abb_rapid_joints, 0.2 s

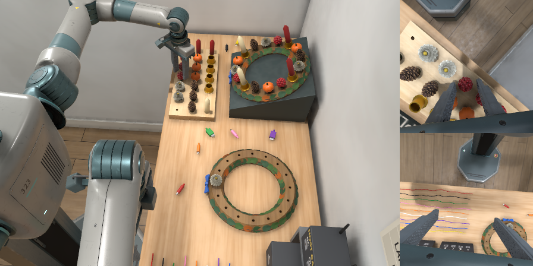R joints 114 30 -73 120 -57 103 -83, 412 -101 378, 0 0 -100, 0 100 0, 128. L joints 112 104 -115 109 -96 89 -121, 348 660 66, -1 0 -100, -80 61 0, 48. Torso joints 744. Base. Camera 578 -341 1091, -9 57 -82, 99 14 -1
T_ROB_R: MoveAbsJ [113.9,30.2,-73.1,119.8,-56.9,103.1,-83.4], vmax, fine, tool0;
T_ROB_R: g_MoveTo 128.0;
T_ROB_L: MoveAbsJ [112.0,103.6,-114.9,108.6,-95.9,88.6,-121.0], vmax, fine, tool0;
T_ROB_L: g_MoveTo 47.9;
Set_torso [743.8];
Set_base [0.0,0.0,0.0];

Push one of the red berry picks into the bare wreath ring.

T_ROB_R: MoveAbsJ [113.8,30.3,-73.2,119.9,-57.0,103.0,-83.4], vmax, fine, tool0;
T_ROB_L: MoveAbsJ [111.7,103.5,-117.7,108.3,-96.9,85.3,-121.0], vmax, fine, tool0;
Set_torso [745.1];
Set_base [-0.2,0.2,0.0];
